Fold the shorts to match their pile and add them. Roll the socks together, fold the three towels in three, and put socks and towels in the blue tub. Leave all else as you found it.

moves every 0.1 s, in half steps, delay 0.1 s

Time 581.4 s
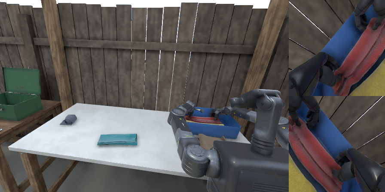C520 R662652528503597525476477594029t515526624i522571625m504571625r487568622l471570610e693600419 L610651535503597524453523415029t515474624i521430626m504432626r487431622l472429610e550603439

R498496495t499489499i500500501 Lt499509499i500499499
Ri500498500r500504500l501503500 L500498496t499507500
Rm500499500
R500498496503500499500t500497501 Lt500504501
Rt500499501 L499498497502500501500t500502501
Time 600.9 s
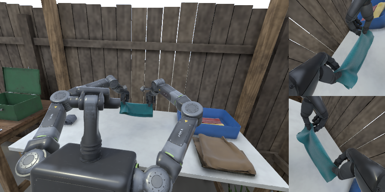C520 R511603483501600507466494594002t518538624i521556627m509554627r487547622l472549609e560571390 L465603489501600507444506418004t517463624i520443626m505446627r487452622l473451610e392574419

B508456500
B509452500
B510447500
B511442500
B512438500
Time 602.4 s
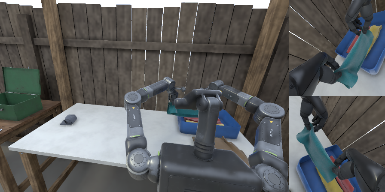C520 R611603490501600507466494594002t518538624i521556627m509554627r487547622l472549609e661571397 L564603495501600507444506417004t517463624i520443626m505446627r487452622l473451610e493573425

B513434500
B512437500
B511441500
B510445500
B510449500
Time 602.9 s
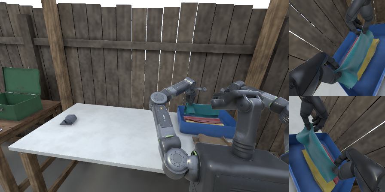C520 R645603492501600507466494594002t518538624i521556627m509554627r487547622l472549609e694571399 L598603497501600507444506417004t517463624i520443626m505446627r487452622l473451610e526573427

B509455500
B508460500
B506466500
B505472500
B504479500
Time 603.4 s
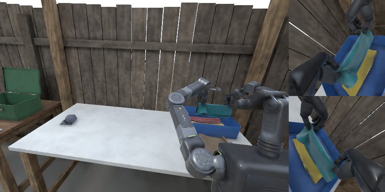C520 R665603493501600506466494594002t518538624i521556627m509554627r487547622l472549609e711571400 L618603499501600507444506417004t517463624i520443626m505446627r487452622l473451610e543573428

B503486501
B502493500
hold
hold
hold
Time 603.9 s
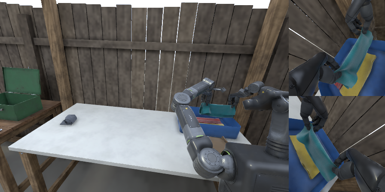C520 R671603493501600507466494594002t518538624i521556627m509554627r487547622l472549609e718571401 L625603499501600507444506417004t517463624i520443626m505446627r487452622l473451610e550573428

hold
hold
hold
hold
hold
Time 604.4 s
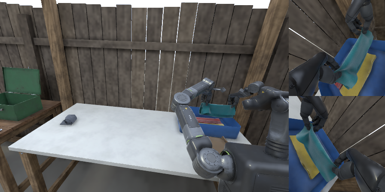C520 R672603493501600507466494594002t518538624i521556627m509554627r487547622l472549609e718571400 L625603499501600507444506417004t517463624i520443626m505446627r487452622l473451610e550573428

R493504495 L493504495
R489512491 L489512491
R482522486 L481522488
R478528484 L478528486
R478534486 L478534486
R479538487 L477538488
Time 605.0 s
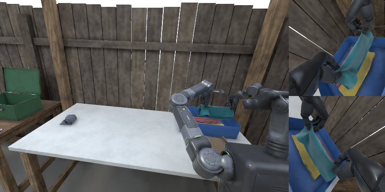C520 R668607492501600507466494594002t518538624i521556627m509554627r487547622l472549609e719572400 L622607497501600507444506417004t517463624i520443626m505446627r487452622l473451610e545575428

R483540489 L482540490
R486542492 L484542491
R487544495 L487544495e486518503
R489546495 L488546497e488514502
R491546496 L490546498
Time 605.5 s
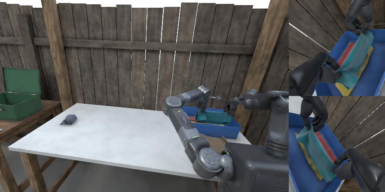C520 R664618490501600507466494594002t518538624i521556627m509554627r487547622l472549609e720575401 L618618496501600507444506417004t517463624i520443626m505446627r487452622l473451610e538580428

R494546498 L493546497
R496542498 L496542498
R499540502502502501500 L497538501
R501534513e490512513 L500534515
R504528528503500499500 L501528529503500499500
